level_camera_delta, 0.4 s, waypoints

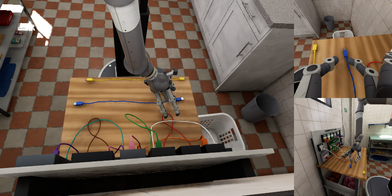R 206 708 420, 68 73 -3, -7 1 -100, 24, tips 0 -25 176, 30 122 159, 0 23 178, -30 124 157. Camera 1565, 10 88 47, 99 -11 0

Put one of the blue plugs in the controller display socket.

R528527487500502500501t500499500i500503497m500500500r500501500
